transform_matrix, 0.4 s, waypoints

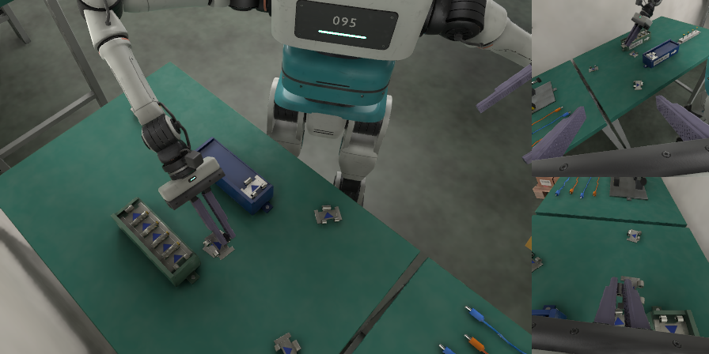R 548 -169 953, 45 58 -68, 79 -61 0, 12. L 298 343 1152, 45 -65 -61, -84 -53 -6, 128. Base. Camera 873 0 1790, -50 -12 -86, -22 98 -1
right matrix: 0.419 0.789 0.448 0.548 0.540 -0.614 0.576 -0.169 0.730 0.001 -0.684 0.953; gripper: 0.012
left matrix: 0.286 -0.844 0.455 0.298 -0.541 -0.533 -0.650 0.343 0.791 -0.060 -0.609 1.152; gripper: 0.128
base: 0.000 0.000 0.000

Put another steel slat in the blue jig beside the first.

right matrix: 0.105 0.988 0.115 0.486 0.669 -0.156 0.727 -0.181 0.736 0.000 -0.677 0.956; gripper: 0.000
left matrix: 0.286 -0.844 0.455 0.298 -0.542 -0.534 -0.649 0.343 0.790 -0.061 -0.609 1.152
